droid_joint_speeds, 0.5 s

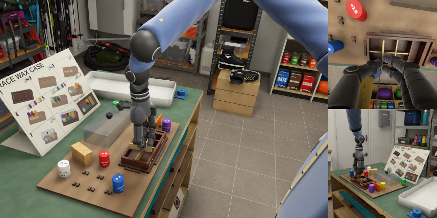R joints 121 14 -124 113 -58 24 -106, 643 3 93, -9 -5 -99, 34 -94 2, 0, tips 0 -11 176, 15 10 178, -15 10 178. Torso joints 615. Camera 146 590 687, 51 -70 -51, -79 -61 6

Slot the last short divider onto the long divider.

[-0.02, 0.00, -0.01, 0.00, 0.01, -0.05, 0.00, 1.00, 0.000, 0.000, 0.000, 0.000, 0.000, 0.000, 0.000, 0.000, 0.000, 0.000]
